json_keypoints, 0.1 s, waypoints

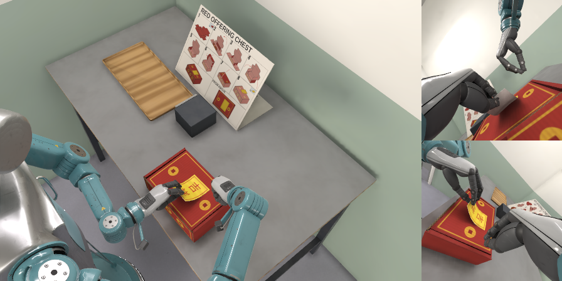R 528 -213 142, 2 10 -99, 22 97 10, 0, tips 15 41 124, 22 51 125, 4 49 125. L 447 -112 133, 76 2 -65, -65 -2 -76, 0, tips 15 -41 124, 21 -51 125, 4 -51 125. Base. Camera 199 -578 1173, 36 44 -83, 77 -64 -1
{"right": {"points": [525.9, -225.4, 261.4, 526.3, -222.9, 141.0, 530.6, -203.5, 143.1], "thumb": [14.7, 41.3, 123.9], "index": [21.5, 51.0, 125.3], "middle": [4.0, 49.4, 125.1]}, "left": {"points": [355.5, -114.7, 210.2, 440.6, -112.5, 125.0, 453.5, -112.2, 140.3], "thumb": [14.8, -40.6, 123.7], "index": [21.0, -51.5, 125.1], "middle": [4.4, -51.2, 124.9]}, "base": [0.0, 0.0, 0.000]}

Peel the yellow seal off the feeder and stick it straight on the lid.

{"right": {"points": [527.0, -211.7, 260.5, 527.3, -209.6, 140.1, 531.8, -189.8, 142.2], "thumb": [15.4, 44.3, 123.0], "index": [21.1, 48.5, 124.4], "middle": [4.2, 49.0, 124.4]}, "left": {"points": [360.5, -117.0, 205.2, 445.5, -114.7, 120.0, 458.4, -114.4, 135.3], "thumb": [15.9, -51.1, 119.6], "index": [20.3, -42.6, 121.4], "middle": [4.5, -47.0, 122.8]}, "base": [0.3, 0.2, 0.000]}
